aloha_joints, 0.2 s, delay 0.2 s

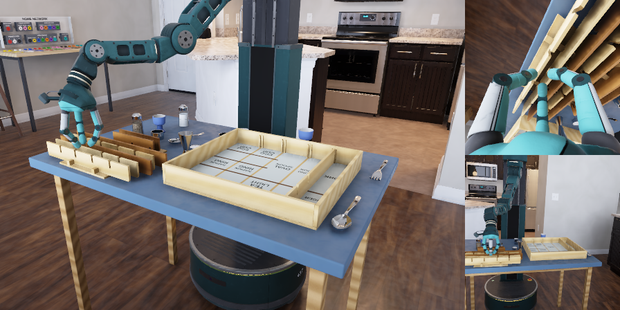R joints 17 39 52 17 -54 153, 633 -141 84, 0 0 -100, -100 -8 0, 22, tips 0 -19 153, 17 10 152, -17 10 153. Torso joints 695. Base. Camera 1150 767 415, -75 -56 -36, -60 80 1
[0.296, 0.679, 0.905, 0.296, -0.941, 2.674, 0.15, 0.000, -0.019, 0.153, 0.017, 0.010, 0.152, -0.017, 0.010, 0.153, 0.695, 0.000, 0.000, 0.000]

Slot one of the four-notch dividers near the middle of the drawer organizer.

[0.292, 0.681, 0.859, 0.302, -0.898, 2.659, 0.09, 0.000, -0.014, 0.151, 0.011, 0.007, 0.150, -0.011, 0.007, 0.150, 0.695, 0.000, 0.000, 0.000]
